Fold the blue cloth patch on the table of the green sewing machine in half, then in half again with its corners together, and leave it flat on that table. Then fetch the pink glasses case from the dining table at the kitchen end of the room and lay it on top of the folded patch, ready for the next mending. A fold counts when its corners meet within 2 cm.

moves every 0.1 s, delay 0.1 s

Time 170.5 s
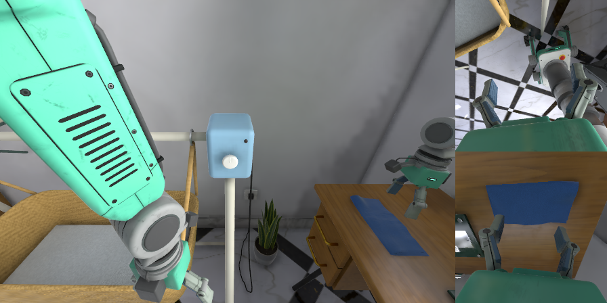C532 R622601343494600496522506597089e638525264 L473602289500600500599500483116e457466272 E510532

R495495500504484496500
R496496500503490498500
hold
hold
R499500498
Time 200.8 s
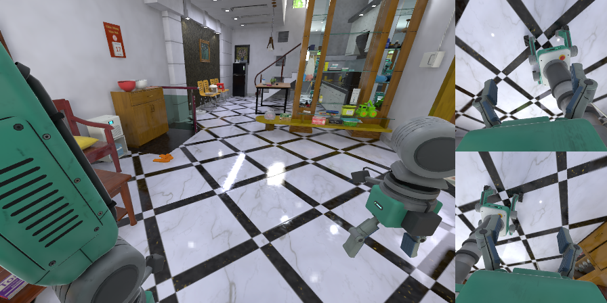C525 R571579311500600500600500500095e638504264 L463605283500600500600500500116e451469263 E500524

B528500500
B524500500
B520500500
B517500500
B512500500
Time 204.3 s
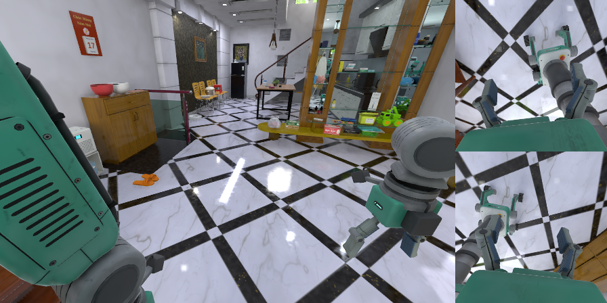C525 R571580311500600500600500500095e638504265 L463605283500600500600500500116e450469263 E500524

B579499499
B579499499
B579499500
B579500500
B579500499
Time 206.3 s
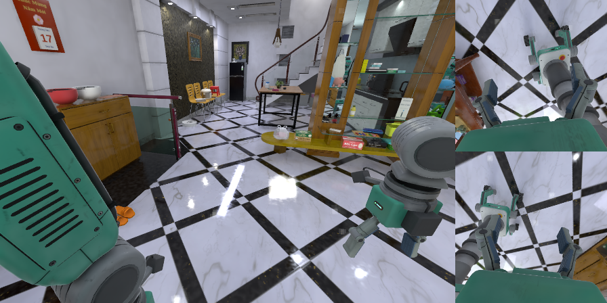C525 R571580311500600500600500500095e638504264 L463605283500600500600500500116e451469263 E500524

B541499499
B537500499
B534500500
B529500500
B525500500
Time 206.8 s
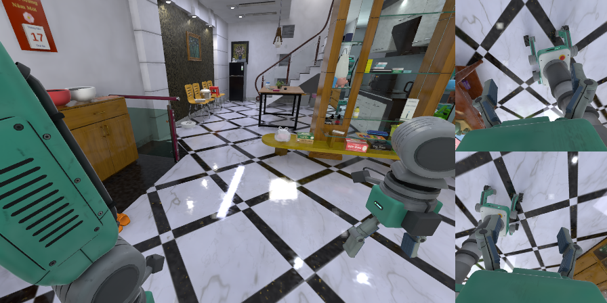C525 R571580311500600500600500500095e638504264 L463605283500600500600500500116e450469263 E500524

B521500500
B517500500
B513499500
B509500500
B505500500
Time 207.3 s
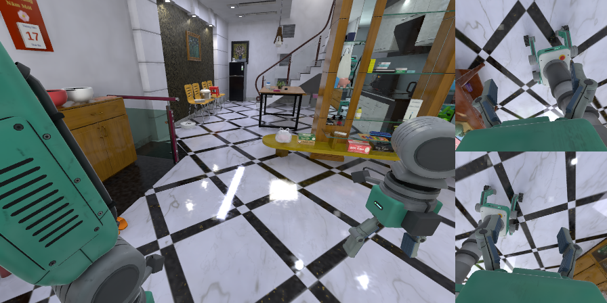C525 R571580311500600500600500500095e638504264 L463605283500600500600500500116e451469263 E500524

hold
B504500500
B508500500
B513500500
B516499500
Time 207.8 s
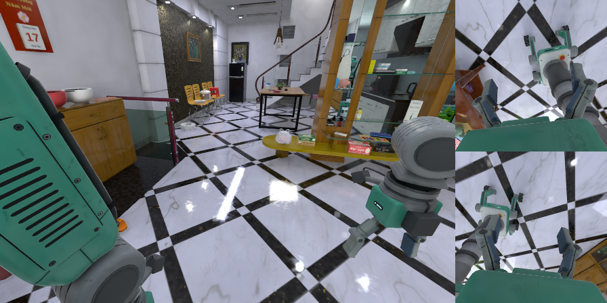C524 R571579311500600500600500500095e638504265 L463605283500600500600500500116e451470264 E500524

B521499500
B525500500
B529500500
B532500500
B537500500
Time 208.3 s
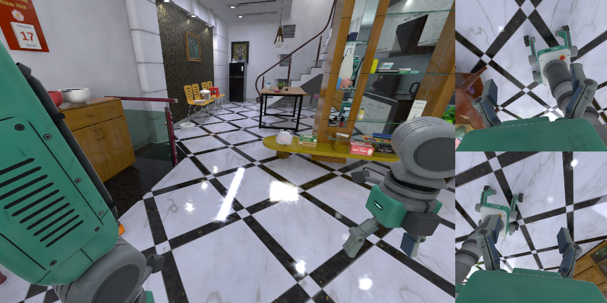C525 R571580311500600500600500500095e638504265 L463605283500600500600500500116e450470264 E500524

B541500500
B544499500
B547499500
B550499500
B554500500
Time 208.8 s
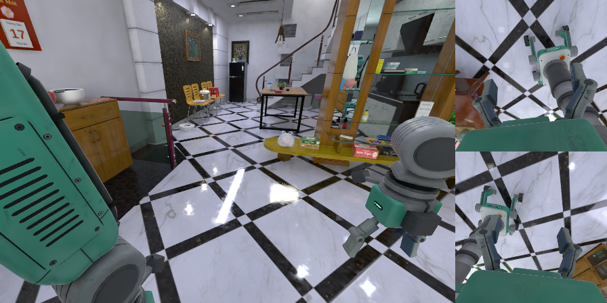C525 R571579311500600500600500500095e638504265 L463605283500600500600500500116e451470264 E500524

B557500500
B560500500
B562499500
B565499500
B567499500
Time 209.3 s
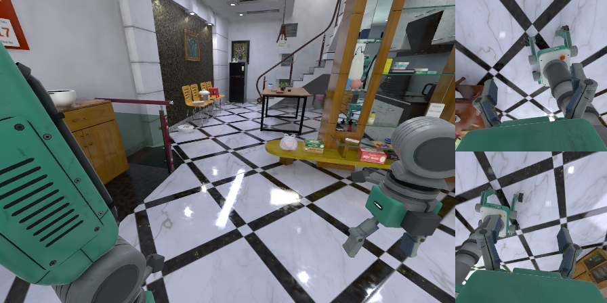C525 R571579311500600500600500500095e638504265 L463605283500600500600500500116e451469264 E500524

B570500501
B571500501
B573499500
B574499500
B576499500
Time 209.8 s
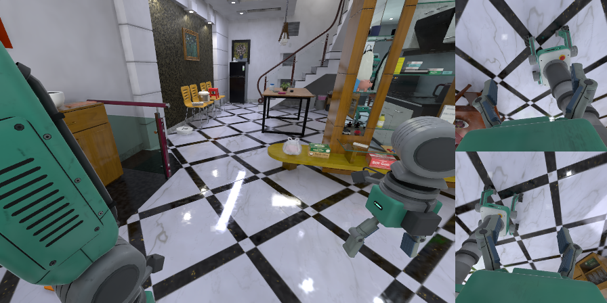C525 R571580311500600500600500500095e638504265 L463605283500600500600500500116e451469263 E500524

B578499500
B578499500
B578500500
B579500500
B580499500
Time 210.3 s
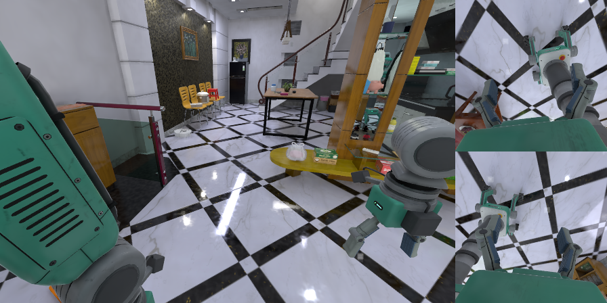C525 R571580311500600500600500500095e638504265 L463605283500600500600500500116e450469263 E500524

B579499500
B579499501
B579499501
B578499500
B577499500
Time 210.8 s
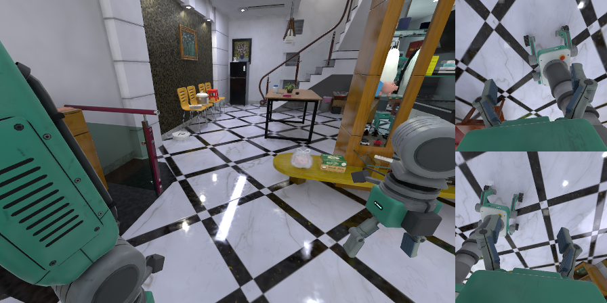C525 R571580311500600500600500500095e638504265 L463605283500600500600500500116e451469263 E500524

B576500500
B575500500
B573499500
B571499500
B569499500
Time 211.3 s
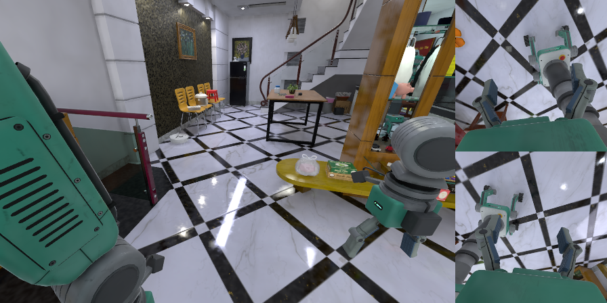C525 R571579311500600500600500500095e638504265 L463605283500600500600500500116e451469263 E500524

B567500500
B565499500
B563499500
B560499500
B557500501
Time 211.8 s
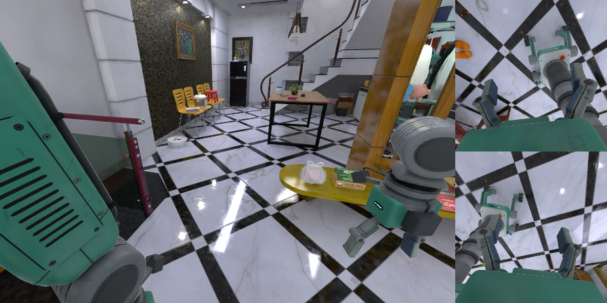C525 R571579311500600500600500500095e638504264 L463605283500600500600500500116e451469263 E500524

B554500501
B550500500
B547500500
B543499500
B540499500
